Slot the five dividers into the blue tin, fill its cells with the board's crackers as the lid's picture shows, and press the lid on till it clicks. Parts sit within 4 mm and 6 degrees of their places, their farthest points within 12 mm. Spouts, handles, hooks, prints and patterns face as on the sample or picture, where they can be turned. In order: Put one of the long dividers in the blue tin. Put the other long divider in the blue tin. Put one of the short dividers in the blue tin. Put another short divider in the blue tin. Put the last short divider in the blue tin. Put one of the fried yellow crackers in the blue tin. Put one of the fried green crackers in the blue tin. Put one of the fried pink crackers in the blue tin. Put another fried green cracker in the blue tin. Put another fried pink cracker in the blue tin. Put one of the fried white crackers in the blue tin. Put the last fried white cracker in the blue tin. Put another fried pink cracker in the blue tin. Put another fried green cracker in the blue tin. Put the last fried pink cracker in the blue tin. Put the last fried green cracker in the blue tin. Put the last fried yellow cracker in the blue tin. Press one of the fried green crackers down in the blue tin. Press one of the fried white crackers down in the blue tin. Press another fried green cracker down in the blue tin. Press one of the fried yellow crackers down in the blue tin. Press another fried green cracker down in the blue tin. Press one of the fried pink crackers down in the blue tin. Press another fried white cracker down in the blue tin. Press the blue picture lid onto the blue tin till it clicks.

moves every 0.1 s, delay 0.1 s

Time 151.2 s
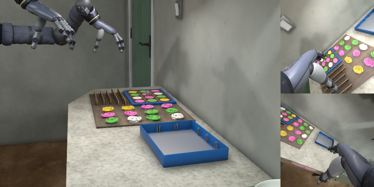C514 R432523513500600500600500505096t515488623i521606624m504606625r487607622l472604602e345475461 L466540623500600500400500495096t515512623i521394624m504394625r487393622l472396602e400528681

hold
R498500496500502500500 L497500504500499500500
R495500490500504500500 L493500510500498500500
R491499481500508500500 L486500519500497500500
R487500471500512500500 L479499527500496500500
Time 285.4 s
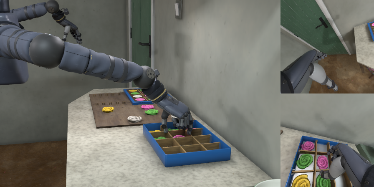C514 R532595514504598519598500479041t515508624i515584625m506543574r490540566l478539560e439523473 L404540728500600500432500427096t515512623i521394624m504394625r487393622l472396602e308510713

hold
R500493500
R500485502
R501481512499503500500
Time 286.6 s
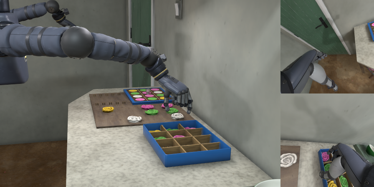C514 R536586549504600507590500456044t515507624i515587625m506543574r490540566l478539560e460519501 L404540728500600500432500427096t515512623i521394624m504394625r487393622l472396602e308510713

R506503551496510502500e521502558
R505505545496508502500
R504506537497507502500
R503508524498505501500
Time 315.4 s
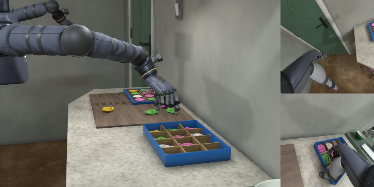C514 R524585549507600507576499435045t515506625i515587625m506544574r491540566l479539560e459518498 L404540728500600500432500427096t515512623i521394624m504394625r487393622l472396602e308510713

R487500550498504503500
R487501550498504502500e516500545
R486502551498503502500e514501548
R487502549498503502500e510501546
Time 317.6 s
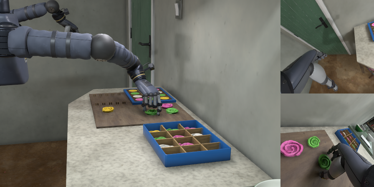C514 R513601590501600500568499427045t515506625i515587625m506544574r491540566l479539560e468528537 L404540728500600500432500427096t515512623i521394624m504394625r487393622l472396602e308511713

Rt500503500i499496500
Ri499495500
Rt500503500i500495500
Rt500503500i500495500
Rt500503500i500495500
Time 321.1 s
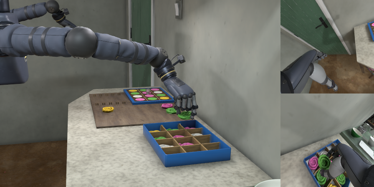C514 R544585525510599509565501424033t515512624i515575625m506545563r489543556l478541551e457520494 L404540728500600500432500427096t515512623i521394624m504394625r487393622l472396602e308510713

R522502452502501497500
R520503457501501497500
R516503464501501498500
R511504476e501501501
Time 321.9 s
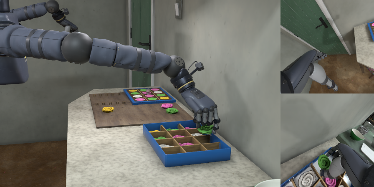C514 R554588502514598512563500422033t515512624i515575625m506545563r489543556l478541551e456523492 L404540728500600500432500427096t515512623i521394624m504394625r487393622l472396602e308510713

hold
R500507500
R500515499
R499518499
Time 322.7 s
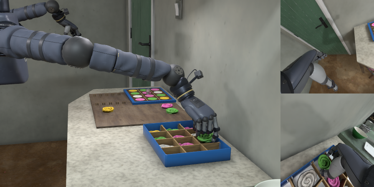C514 R554595502515598512563500423033t515512624i515576625m506545563r489543556l478541551e456527493 L404540728500600500432500427096t515512623i521394624m504394625r487393622l472396602e308510713

R500501500t500499500i500501500
Rt500497500i500502500
Rt500496500i500503500
Rt500495500i500504500
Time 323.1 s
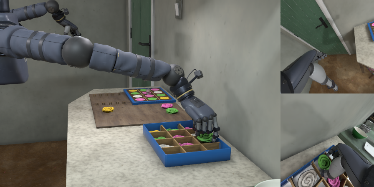C514 R554595502515598512563500423036t515510624i515577625m506545563r489543556l478541551e456527493 L404540728500600500432500427096t515512623i521394624m504394625r487393622l472396602e308510713

Rt500495500i500509500m500499505r500500503l500500503
Rt500495500i500509500m500499506r500499504l500499503
Rt500495500i500506500m500500506r501498507l501498506
Rt500495500i500501500m500500506r500499504
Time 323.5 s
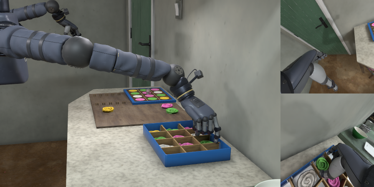C514 R554595502515598512563500423042t515509624i515586625m506544568r490541560l478540555e456527493 L404540728500600500432500427096t515512623i521394624m504394625r487393622l472396602e308510713

Rt500495500i500499500m500500505r500501504l500500503
Rt500495500i500498500m500499504r500500502l500500502
Rr500500502
Rm500500501
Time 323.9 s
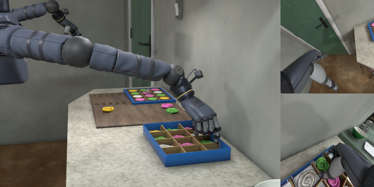C514 R554595502515598512563500423045t515504625i515585625m506543574r490541564l478539558e456527493 L404540728500600500432500427096t515512623i521394624m504394625r487393622l472396602e308510713

Rt500502500r500499501l501500501
Rt499504500r500499501
hold
Rt500504499r500500501
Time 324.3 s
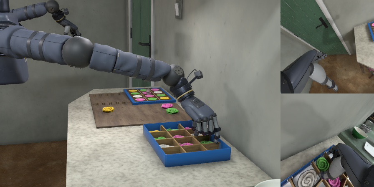C514 R554595502515598512563500423043t515506625i515585625m506544574r490540565l479539559e456527493 L404540728500600500432500427096t515512623i521394624m504394625r487393622l472396602e308510713

hold
R500495500t500504500
R500487500
R498481510500499500500
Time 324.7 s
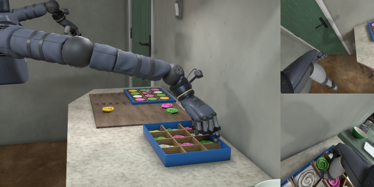C514 R554593502515598512563500422040t515509624i515585625m506544574r490540566l479539559e456526492 L404540728500600500432500427096t515512623i521394624m504394625r487393622l472396602e308510713

R495480525500497501500t500499500i500502500
R492484539499495501500t500497500i500503500e504489504
R491490549498494502500
R490495553498493502500i500501500
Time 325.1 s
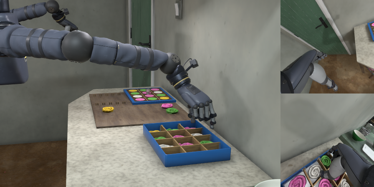C514 R551586517512599511568500427043t515507624i515587625m506544574r490540566l479539559e457522494 L404540728500600500432500427096t515512623i521394624m504394625r487393622l472396602e308510713

R490497554498493502500
R489499554498493502500e510496521
R489500554498493502500e511496523
R489500554499493502500e511497525
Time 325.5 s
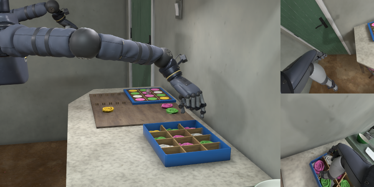C514 R546585540509599509575499434044t515507624i515587625m506544574r490540566l479539559e461520503 L404540728500600500432500427096t515512623i521394624m504394625r487393622l472396602e308510713

R489501554498493502500
R490500554498493502500
R490500554498493502500
R489500554498493502500e508500534
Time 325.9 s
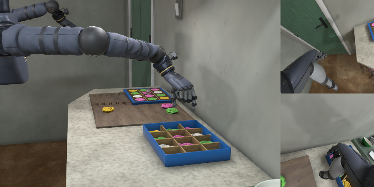C514 R542585564505600507582500443044t515507624i515587625m506544574r490540566l479539559e466521515 L404540728500600500432500427096t515512623i521394624m504394625r487393622l472396602e308510713

R489500554498493501500e507498536
R489499554498493501500e506499539
R489500554498493501500e504502540
R489502554498493501500e502503543
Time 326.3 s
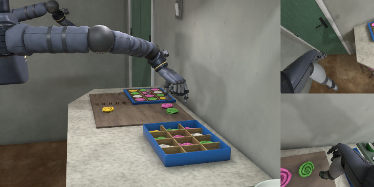C514 R537585587503600504587500452044t515507624i515587625m506544574r490540566l479539559e468521532 L404540728500600500432500427096t515512623i521394624m504394625r487393622l472396602e308510713

R490503553498493501500e500503544
R490504549498493501500
R491505543498494501500
R494507531499496500500
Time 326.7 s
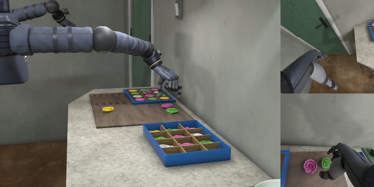C514 R533587609501600501592500460044t515507624i515587625m506544574r490540566l479539559e467523550 L404540728500600500432500427096t515512623i521394624m504394625r487393622l472396602e308510713

R496508519500498500500
R498506508500499500500
R499503503
hold
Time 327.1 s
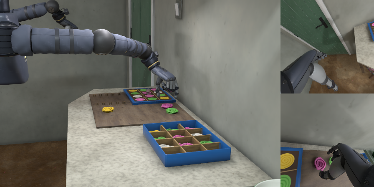C514 R531590614500600500593500462044t515507624i515587625m506544574r490540566l479539559e466525555 L404540728500600500432500427096t515512623i521394624m504394625r487393622l472396602e308510713

hold
R500506499
R501512498
R501518498
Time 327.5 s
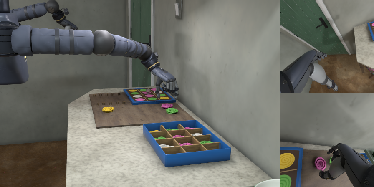C514 R531592614500600500593500462044t515507624i515587625m506544574r490540566l479539559e466527556 L404540728500600500432500427096t515512623i521394624m504394625r487393622l472396602e308510713

R501521499
R500519499
R499513500
R499507500
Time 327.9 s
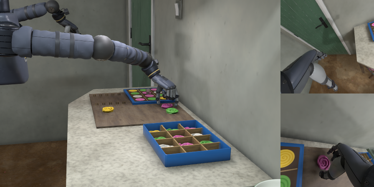C514 R532600614500600500593500462044t515507624i515587625m506544574r490540566l479539559e465531557 L404540728500600500432500427096t515512623i521394624m504394625r487393622l472396602e308510713

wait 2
Rt500504500i500496500
Rt500505500i500495500
Rt500505500i500495500
Rt500504500i500495500
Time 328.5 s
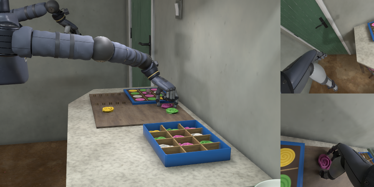C514 R531601614501600500593500462038t515510624i515583625m506544574r490540566l479539559e465532557 L404540728500600500432500427096t515512623i521394624m504394625r487393622l472396602e308510713

Rt500503500i500495500
Rt500503500i500495500
Rt500499500i500499500
Rt500503500i500496500r500500499
Rt501508499i501492499m500500497r500500497l500500498
Rt501512499i501489499
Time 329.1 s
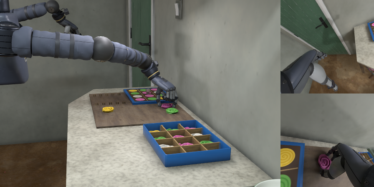C514 R531601613501600500593500462034t515512624i515579625m506544574r490540566l479539559e465531557 L404540728500600500432500427096t515512623i521394624m504394625r487393622l472396602e308510713

Rm500500497r500500497l501500497
R500500500t500513499i501488499m500500497r500500497
Rm500500497l501501498
Ri501488498m500500497r500500497l500500498
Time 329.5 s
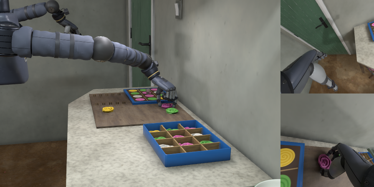C514 R532601613501600500593500462031t515514624i515578626m506544569r490540561l479540556e465532557 L404540728500600500432500427096t515512623i521394624m504394625r487393622l472396602e308510713

Rt501512499m500500497l500500498
R500499500
R500492500m500500497r500501497l500501498e501492500
R500484498
R500475490500499501500
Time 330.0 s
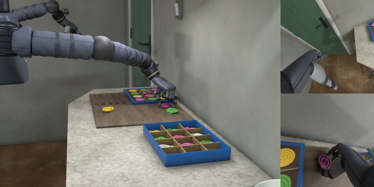C514 R532598614501600500593499462032t515514625i515577625m506544565r490541558l479540553e466529556 L404540728500600500432500427096t515512623i521394624m504394625r487393622l472396602e308510713

R499470480501499501500m500501498r500501498l500501498
R499473464502499500500
R498482452502498500500e505483444 Le501500500
R498490446502498501500r499502499e500487440
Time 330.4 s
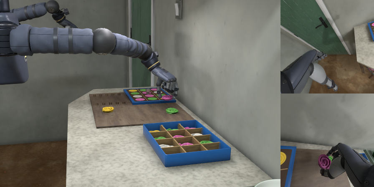C514 R531587602500600502593500464032t515514625i515577625m506545563r490542556l478541551e468521538 L404540728500600500432500427096t515512623i521394624m504394625r487393622l472396602e308510713

R498495445502498501500e496491443
R498498445503498501500e492494444
R498500445
R498500444502498501500
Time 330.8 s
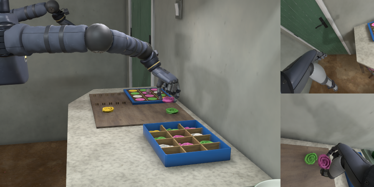C514 R530585579500600506594502467032t515514625i515577625m506545563r490543556l478541551e465518513 L404540728500600500432500427096t515512623i521394624m504394625r487393622l472396602e308510713

R497501444503498501500
R497500445503498501500
R498500445502498500500e477498458
R498500445502498500500
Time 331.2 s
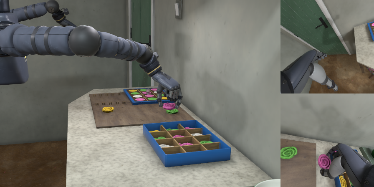C514 R529585555499600509595504470032t515514625i515577625m506545563r490543556l478541551e456519493 L404540728500600500432500427096t515512623i521394624m504394625r487393622l472396602e308510713

R498499445502498501500
R498499445502499501500
R497500445503499501500
R498500445503498500500e472502472
